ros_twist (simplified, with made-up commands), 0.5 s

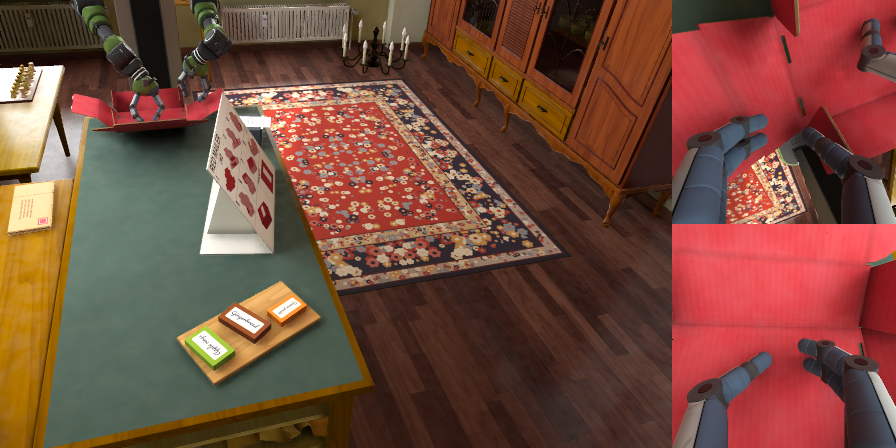R 578 -23 21, 62 -4 -78, 10 -99 14, 31, tips 0 -22 143, 12 23 146, -12 28 145. L 502 147 67, -6 -16 -99, -36 -92 17, 37, tips 0 28 146, 12 -26 147, -12 -25 147. Base. Camera 2434 101 942, -75 25 -61, 27 96 6

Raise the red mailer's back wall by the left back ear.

right_twist: {linear: {x: 0.000, y: 0.000, z: 0.000}, angular: {x: 0.00, y: 0.00, z: 0.00}}
right_gripper: {position: 0.027}
right_thumb: {thumb_x: 0.000, thumb_y: 0.006, thumb_z: 0.000}
right_index: {index_x: 0.000, index_y: -0.004, index_z: 0.000}
right_middle: {middle_x: 0.000, middle_y: -0.006, middle_z: 0.000}
left_twist: {linear: {x: 0.168, y: -0.066, z: 0.049}, angular: {x: 0.16, y: 0.03, z: 0.50}}
left_gripper: {position: 0.036}
left_thumb: {thumb_x: 0.000, thumb_y: 0.000, thumb_z: 0.000}
left_index: {index_x: 0.000, index_y: 0.000, index_z: 0.000}
left_middle: {middle_x: 0.000, middle_y: 0.000, middle_z: 0.000}
cmd_vel: {linear: {x: 0.000, y: 0.000}, angular: {z: 0.000}}
